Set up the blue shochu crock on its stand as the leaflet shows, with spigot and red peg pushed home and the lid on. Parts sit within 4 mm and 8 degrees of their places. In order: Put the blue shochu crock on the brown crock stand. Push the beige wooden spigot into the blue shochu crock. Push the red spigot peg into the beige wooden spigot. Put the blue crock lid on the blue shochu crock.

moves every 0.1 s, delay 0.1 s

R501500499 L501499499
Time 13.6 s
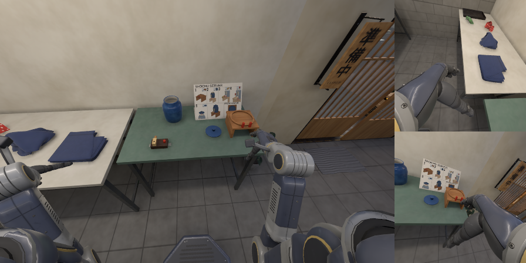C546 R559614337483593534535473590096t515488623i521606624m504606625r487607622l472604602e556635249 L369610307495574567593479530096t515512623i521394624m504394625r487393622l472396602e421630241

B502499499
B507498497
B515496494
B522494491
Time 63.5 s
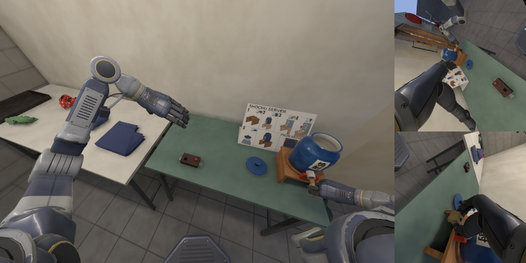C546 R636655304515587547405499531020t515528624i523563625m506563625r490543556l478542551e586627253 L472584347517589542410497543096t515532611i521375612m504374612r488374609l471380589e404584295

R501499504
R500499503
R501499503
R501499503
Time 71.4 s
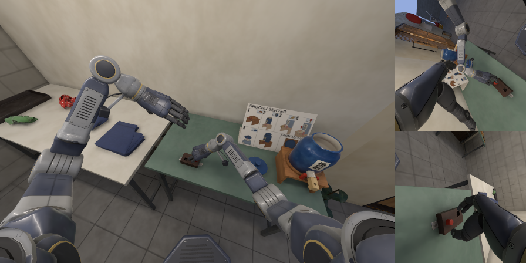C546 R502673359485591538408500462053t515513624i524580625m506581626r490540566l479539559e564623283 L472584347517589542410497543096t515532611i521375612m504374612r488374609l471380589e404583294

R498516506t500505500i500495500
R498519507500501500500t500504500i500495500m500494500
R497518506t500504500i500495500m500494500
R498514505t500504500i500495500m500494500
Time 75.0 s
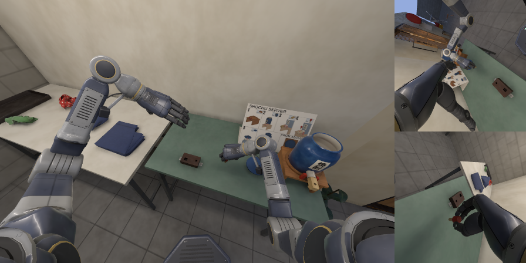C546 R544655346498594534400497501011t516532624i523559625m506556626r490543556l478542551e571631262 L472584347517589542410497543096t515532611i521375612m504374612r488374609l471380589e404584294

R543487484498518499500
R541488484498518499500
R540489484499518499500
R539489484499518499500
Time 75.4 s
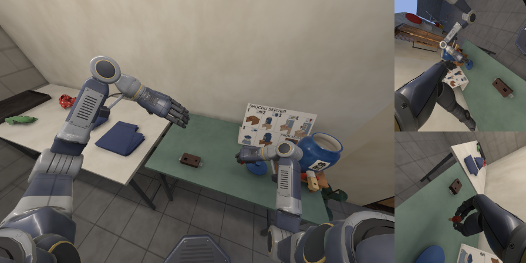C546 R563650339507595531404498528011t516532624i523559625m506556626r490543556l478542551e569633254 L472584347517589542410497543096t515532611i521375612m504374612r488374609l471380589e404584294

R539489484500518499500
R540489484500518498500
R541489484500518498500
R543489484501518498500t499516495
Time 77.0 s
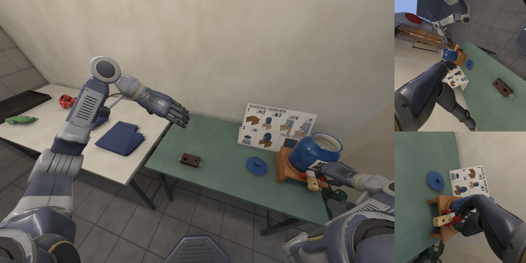C546 R639638311535591521455497589012t515531624i524559625m506557626r490543556l478542551e579630250 L472584347517589542410497543096t515532611i521375612m504374612r488374609l471380589e403584295

R500509499m500493497
R499502499
hold
Rt500513496
hold
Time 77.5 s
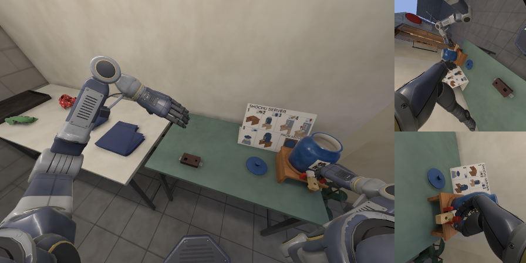C546 R640641311536591521455497589012t515531624i524559625m506557626r490543556l478542551e578631249 L472584347517589542410497543096t515532611i521375612m504374612r488374609l471380589e404584295

hold
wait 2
R498499499
hold
hold
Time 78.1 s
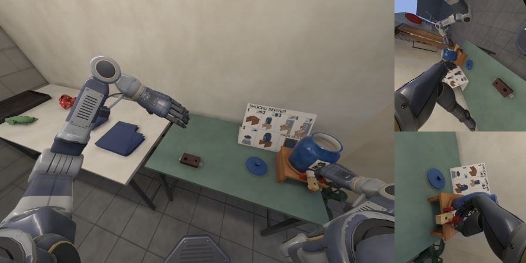C546 R640641311536591521456497590012t515531624i524559625m506557626r490543556l478542551e577631249 L472584347517589542410497543096t515532611i521375612m504374612r488374609l471380589e404584295

hold
R499500499499500501500
R499501500498500503500
R499501500498500503500
R500501500498500503500
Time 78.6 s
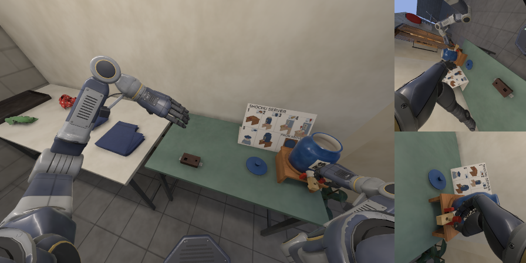C546 R639641311533592520456497590012t515531624i524559625m506557626r490543556l478542551e578631249 L472584347517589542410497543096t515532611i521375612m504374612r488374609l471380589e404584295

R500500500498500503500
R499501500498499503500
R498503500
R499504500499500501500
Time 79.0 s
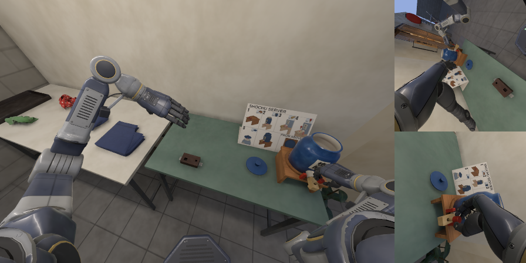C546 R639642311529594517455498589012t515531624i524559625m506557626r490543556l478542551e580630250 L472584347517589542410497543096t515532611i521375612m504374612r488374609l471380589e404584295

R499504499
R500504499
Rt501512496m500492496
hold
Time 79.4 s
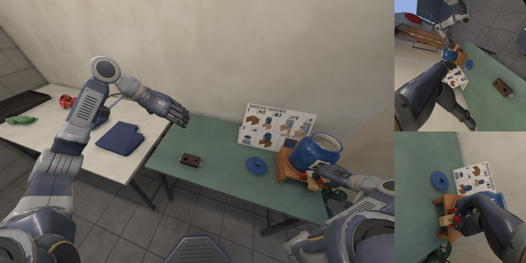C546 R639644312529594516455498589012t515531624i524559625m506557626r490543556l478542551e580630250 L472584347517589542410497543096t515532611i521375612m504374612r488374609l471380589e404584295

R499499499
hold
hold
R500504499
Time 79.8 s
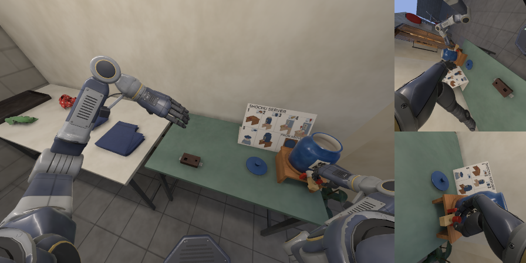C546 R639644312529594516455498589012t516531624i524559625m506557626r490543556l478542551e580630250 L472584347517589542410497543096t515532611i521375612m504374612r488374609l471380589e404584295

R500508499500500501500
R500509500
R500507500
R499505499
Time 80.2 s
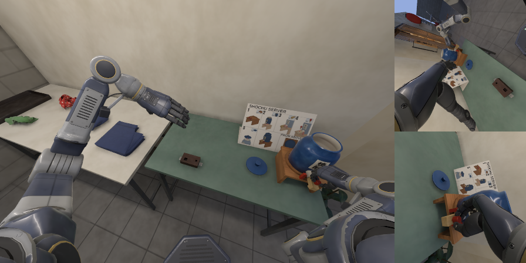C546 R639648312528595516455498589012t516531624i524559625m506557625r490543556l478542551e579630250 L472584347517589542410497543096t515532611i521375612m504374612r488374609l471380589e404584295

R499503499499500499500
R499502499
R499501499500500498500
R499499499
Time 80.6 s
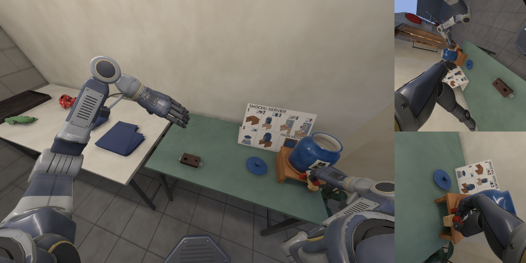C546 R639650312529595515455499589012t516531624i524559625m506557625r490543556l478542551e579630250 L472584347517589542410497543096t515532611i521375612m504374612r488374609l471380589e404584295

hold
hold
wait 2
Rt500507498i500497499m500496498
Rt501500500i500499500m500499500
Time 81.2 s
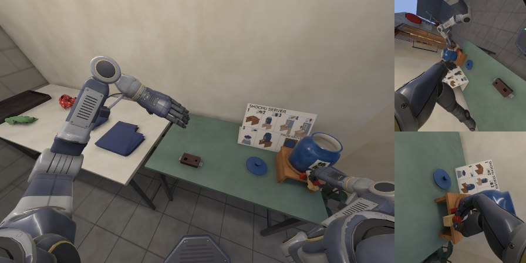C546 R639649312530594515455500589012t516531624i524559625m506557625r490543556l478542551e578631250 L472584347517589542410497543096t515532611i521375612m504374612r488374609l471380589e404584295

Rt500499500i500502500m500502500
Rt500497500i500503500m500503500
Rt500497500i500504500m500504500
Rt499492500i500508500m500512500r500499502l500499501
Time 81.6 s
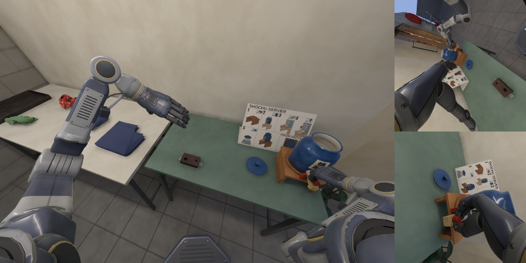C546 R639649312530594515455500589016t516529624i524561625m506559626r490543556l478542551e578631250 L472584347517589542410497543096t515532611i521375612m504374612r488374609l471380589e404584295

Rt499485500i500516500m500519499r500497503l501497503
Rt499479500i500522500m500522499r500498506l501498505
Rt500486500m500517500r500499504
Rr500500503l500500502
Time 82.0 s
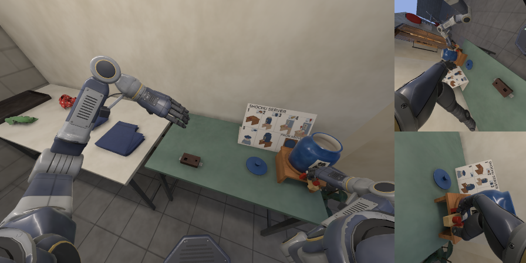C546 R639649312530594515455500589047t515515624i524576625m506577625r490540559l479539553e578631250 L472584347517589542410497543096t515532611i521375612m504374612r488374609l471380589e404584295

Rr500500502l500500503
Rr500500502
Rr500500502l500500503
Rr500500502
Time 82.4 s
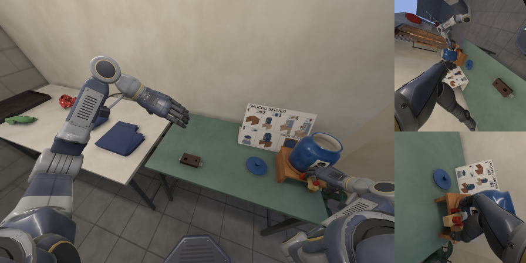C546 R639649312530594515455500589063t515508624i524586625m507586626r490540563l478539558e578631250 L472584347517589542410497543096t515532611i521375612m504374612r488374609l471380589e404584295

R498494498r500500502
R496486497r500500502l501500501
R492480497
R488478497500499500500
